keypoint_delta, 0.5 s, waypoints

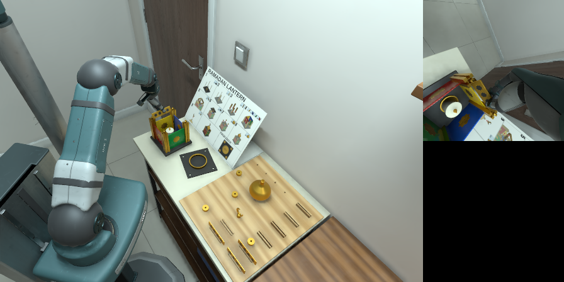R -207 786 920, 49 87 -1, -58 34 74, 0, tips 14 39 124, 24 53 126, 6 54 125. Base. Camera 943, 2 73 68, 100 -3 0

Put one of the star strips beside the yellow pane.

R505517496501500497501501496t502509497i500496499m500498499
